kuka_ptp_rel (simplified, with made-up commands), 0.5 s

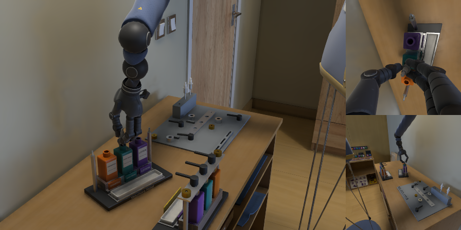R joints 97 21 -123 97 -66 -12 34, 812 -132 185, 21 -18 -96, -63 73 -27, 7, tips 0 -15 177, 15 14 177, -15 15 178. Torso joints 880. Base. Camera 705 1090 841, -5 -90 -43, -100 5 1

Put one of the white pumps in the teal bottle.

PTP_REL {A1 -0.58, A2 -0.11, A3 -0.13, A4 -0.43, A5 0.33, A6 -0.37, A7 -0.22}
GRIP(0.0)
